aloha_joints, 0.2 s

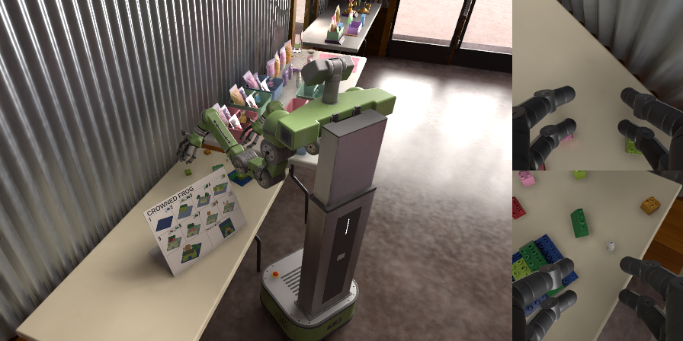R joints -12 0 68 45 68 -109 74, 591 49 135, 22 61 -76, 94 -35 -1, 44, tips 18 -30 147, 18 30 147, -18 30 147, -18 -30 147. L joints 7 15 52 52 90 133 -78, 589 419 171, 5 64 -77, 100 -9 -1, 43, tips 18 30 146, 18 -30 147, -18 -30 147, -18 30 147. Torso joints 593. Base. Camera -924 959 1279, 67 -43 -60, -54 -84 1
[0.123, 0.269, 0.915, 0.901, 1.576, 2.325, -1.355, 0.34, 0.018, 0.030, 0.146, 0.018, -0.030, 0.147, -0.018, -0.030, 0.147, -0.018, 0.030, 0.147, -0.204, -0.003, 1.189, 0.791, 1.192, -1.898, 1.290, 0.35, 0.018, -0.030, 0.147, 0.018, 0.030, 0.147, -0.018, 0.030, 0.147, -0.018, -0.030, 0.147, 0.593, 0.000, 0.000, 0.000]

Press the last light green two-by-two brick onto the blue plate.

[0.110, 0.356, 0.774, 0.879, 1.701, 2.209, -1.235, 0.34, 0.018, 0.030, 0.146, 0.018, -0.030, 0.146, -0.018, -0.030, 0.146, -0.018, 0.030, 0.146, -0.204, -0.003, 1.189, 0.791, 1.193, -1.898, 1.290, 0.35, 0.018, -0.030, 0.147, 0.018, 0.030, 0.147, -0.018, 0.029, 0.146, -0.018, -0.030, 0.146, 0.593, 0.000, 0.000, 0.000]
